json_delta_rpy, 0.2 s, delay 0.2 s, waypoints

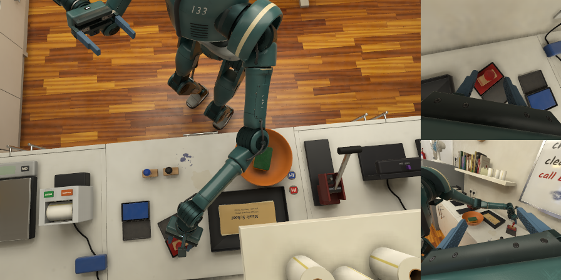R 339 -59 432, 7 100 -7, 91 -3 42, 110. L 688 433 119, 57 17 -80, 31 -95 1, 57. Camera 483 402 1080, -15 -13 -98, -64 77 0

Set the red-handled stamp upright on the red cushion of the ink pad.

{"right": {"position": {"x": -0.2, "y": 0.0, "z": -0.6}}, "left": {"position": {"x": -26.0, "y": -8.6, "z": 53.9}, "rotation": {"roll": -0.1, "pitch": 0.2, "yaw": -0.8}}}
